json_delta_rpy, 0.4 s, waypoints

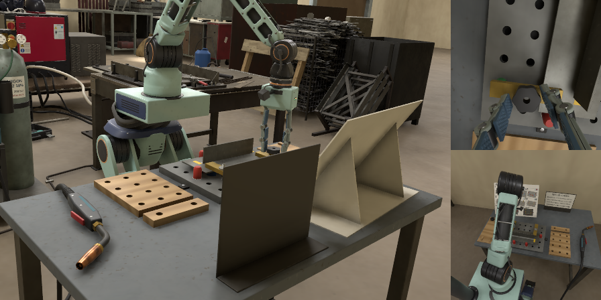R 497 82 86, 0 0 -100, -92 -40 0, 49. Base. Camera 1360 -931 488, -69 65 -31, 67 74 7

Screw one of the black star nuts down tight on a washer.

{"arm": {"position": {"x": -0.4, "y": 0.1, "z": -0.4}, "rotation": {"roll": 0.0, "pitch": 0.1, "yaw": 51.1}}, "base": {"forward": 0.2, "left": -0.2, "turn_left": 0.0}}
